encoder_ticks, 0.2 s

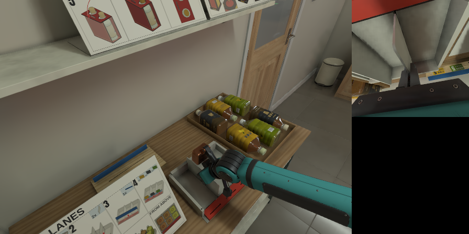R joints 11 -18 125 -9 38 15, 572 -123 77, 54 -20 -82, 35 94 0, 2. Camera 392 309 769, 43 -65 -63, -86 -50 -7
2176,1843,3472,1948,2482,2215,2

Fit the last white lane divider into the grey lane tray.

2176,1847,3480,1947,2471,2217,0
